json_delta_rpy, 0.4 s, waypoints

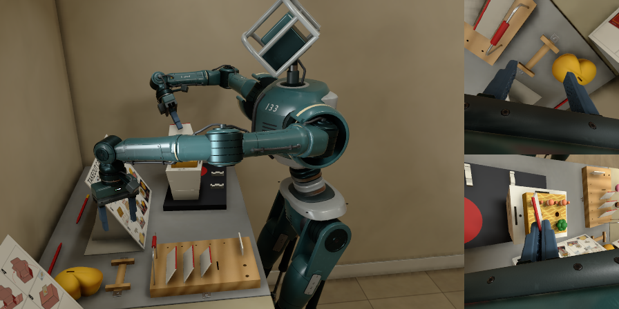R 329 -400 276, -26 58 -77, 7 81 58, 3. L 599 166 221, 0 -1 -100, 95 32 0, 68. Base. Camera 590 1243 836, -26 -89 -38, -96 29 -2

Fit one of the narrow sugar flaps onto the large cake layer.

{"right": {"position": {"x": -21.2, "y": -11.2, "z": -49.0}, "rotation": {"roll": 0.2, "pitch": 0.0, "yaw": -11.3}, "grip": 0.05}, "left": {"position": {"x": 0.1, "y": 0.1, "z": -0.1}}, "base": {"forward": -0.1, "left": 0.0, "turn_left": 0.0}}
